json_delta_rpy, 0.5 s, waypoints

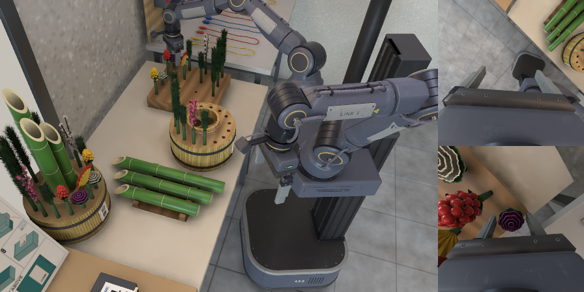R 562 -539 101, 3 2 -100, 50 -87 0, 66. L 296 402 433, 3 1 -100, 26 -97 0, 110. Base. Camera 465 936 1142, -6 -67 -74, -100 5 3

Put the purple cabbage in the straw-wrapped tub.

{"right": {"position": {"x": -0.2, "y": -0.4, "z": 0.1}, "grip": 0.44}, "base": {"forward": 0.1, "left": 0.0, "turn_left": 0.0}}
